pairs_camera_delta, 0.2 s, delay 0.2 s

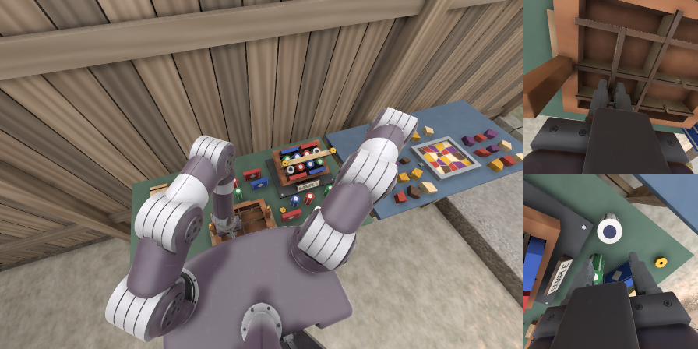R 399 36 922, 0 52 85, 88 41 -25, 57. L -131 256 842, 0 52 85, 95 -26 16, 15. Base. Camera 906, 0 -52 -85

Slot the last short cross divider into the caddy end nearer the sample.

R: position x=+0 y=+0 z=+0 | L: position x=-20 y=-49 z=-73 rotation rx=-0.5 ry=+2.7 rz=+4.5 grip=+5 | base forward=+0 left=+0 turn_left=+0.0
